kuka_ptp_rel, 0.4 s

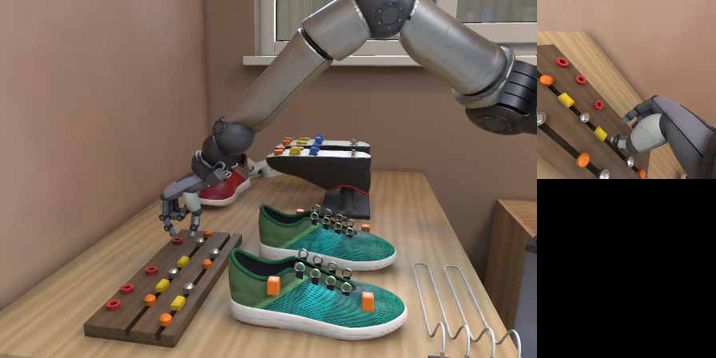R joints 126 17 -42 89 70 -10 -41, 468 -529 83, 0 0 -100, 55 -83 0, 12, tips 13 22 104, 13 56 105, 6 36 63, -8 34 56. Torso joints 742. Base. Camera 855 112 382, -66 -70 -27, -73 68 0

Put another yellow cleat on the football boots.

PTP_REL {A1 -0.39, A2 1.32, A3 1.54, A4 -0.47, A5 -0.12, A6 1.24, A7 -1.23}
GRIP(11.8)
